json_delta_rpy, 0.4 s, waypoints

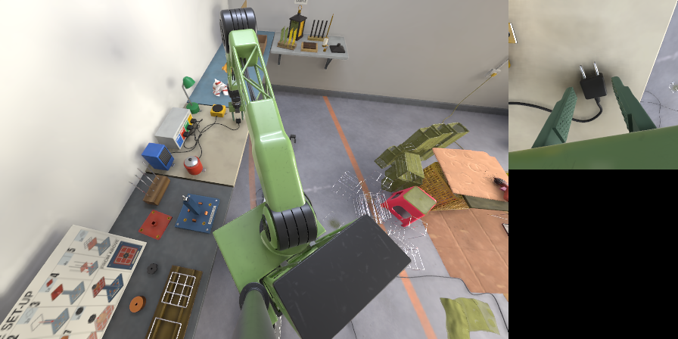R 915 -248 25, 0 0 -100, -39 -92 0, 56. Base. Camera -2 160 922, 45 -27 -85, -51 -86 0

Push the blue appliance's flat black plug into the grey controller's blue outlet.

{"arm": {"position": {"x": -4.8, "y": 2.7, "z": -17.7}}}
